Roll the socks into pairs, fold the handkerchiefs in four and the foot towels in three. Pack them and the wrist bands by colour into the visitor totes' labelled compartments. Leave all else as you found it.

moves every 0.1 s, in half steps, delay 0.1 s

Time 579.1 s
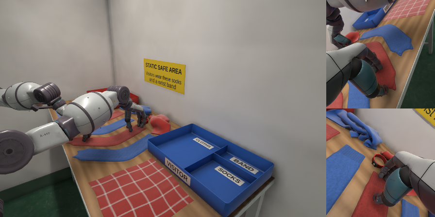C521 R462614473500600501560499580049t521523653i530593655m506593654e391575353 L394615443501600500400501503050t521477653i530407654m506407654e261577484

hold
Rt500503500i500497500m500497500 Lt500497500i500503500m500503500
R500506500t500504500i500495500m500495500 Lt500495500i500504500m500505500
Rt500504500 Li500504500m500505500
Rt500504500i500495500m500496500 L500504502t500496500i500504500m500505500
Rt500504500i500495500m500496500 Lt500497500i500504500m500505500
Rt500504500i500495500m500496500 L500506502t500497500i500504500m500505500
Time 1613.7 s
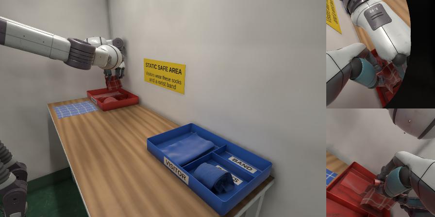C521 R393570596486594532442466574000t522545654i534563655m507565656e409517451 L408570607475594524446466577000t522453654i529434656m504441654e307518581

R488504519e492500519 L487504521502500502500
R480508530502500502500e487502527 L480504532502500502500
R476508535 L477504538
R471510539502500502500 L475506539502500502500
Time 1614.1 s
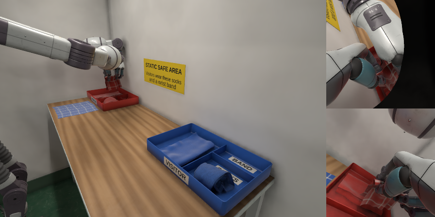C521 R390572602484593533443465574000t522545654i534563655m507565656e406517456 L405571613474593525446465577000t522453654i529434656m504441654e305517582

R471512539502500502500 L473508539504502502500
R471516537504500502500 L475512539
R474518535504500502500 L475516539
R476524535 L475520537502500502500
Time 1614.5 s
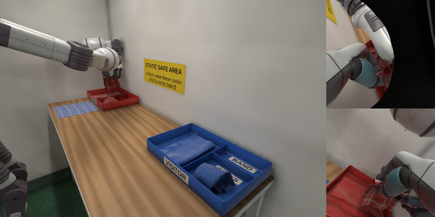C521 R384575610483592534443462573000t522545654i534563654m507565656e400521464 L399574621474593526447463577000t523453654i529434656m504441654e303517584

R474528535502500502500 L478522536504500502500
R474530533e468512534 L478526536504500502500
R476530531502502500500e468512532 L478528534
R480528528502502500500e466512528 L482526530504500500500
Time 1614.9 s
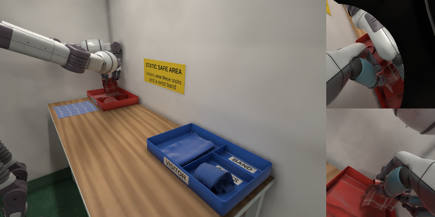C521 R379580617481592535444461573000t522545654i534563654m507565656e393524472 L394579628472592528448461576000t523453654i529434656m504441654e302517585

R481526524502500500500e469512526 L485522526
R486520518502500500500e477506521 L487518521
R488516513e486502516 L490514515
R493508507e493498507 L497506508
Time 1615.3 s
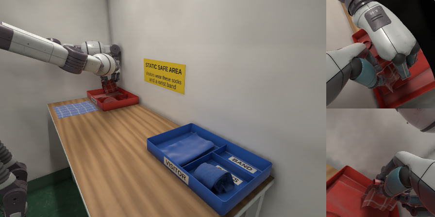C521 R376585622481591536444460572000t522545654i534563654m507565656e387525477 L391583633472592529448460575000t523453654i529434656m504441654e301518585

Re498500502
hold
hold
hold
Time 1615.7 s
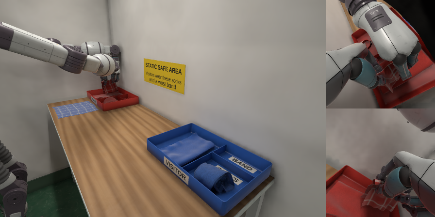C521 R376585622481591536444460572000t522545654i534563654m507565656e387525477 L391584633472591529448460575000t523453654i529434656m504441654e301518585

hold
hold
hold
hold
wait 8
